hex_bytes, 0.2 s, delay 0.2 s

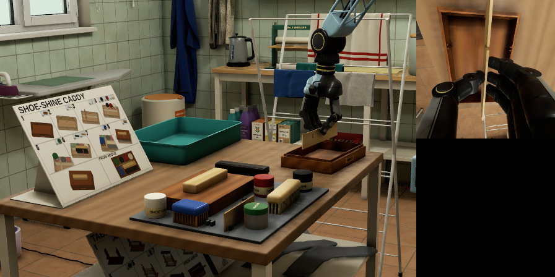R 351 433 2048, -6 100 4, -81 -8 58, 0, tips 0 -12 175, 30 9 177, 0 9 177, -30 9 178. Base. Camera 1408, 0 22 98, 100 2 0

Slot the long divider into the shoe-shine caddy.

7FC8017FF800800800FFD800800800800800800800800800800800800800800800
